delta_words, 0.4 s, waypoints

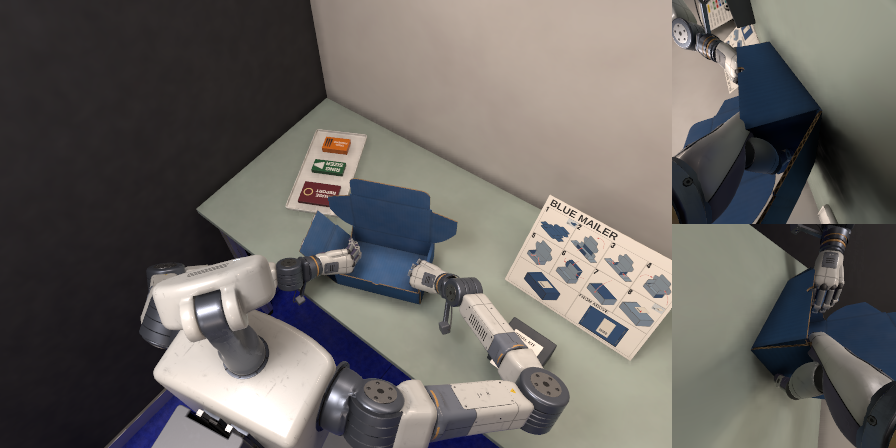R 93 1332 728, 15 85 51, -93 -6 37, 6, tips 17 41 123, 21 61 124, 5 63 124, -12 64 121, -27 64 109. L -119 1304 829, 30 44 85, -94 0 33, 0, tips 16 -42 123, 22 -54 125, 5 -53 126, -13 -53 121, -27 -50 109. Base. Camera 1352, -10 81 58, 99 12 0

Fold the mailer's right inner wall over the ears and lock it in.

R right 5 down 20 away 3 tipnear 4 ccw 1 open 3t500498500i500502500m500503500r500502500l500502500 L right 2 down 14 away 9 tipaway 4 cw 1 tipright 1t505463478i496522489m500511494r501504498l500499500 B500500500
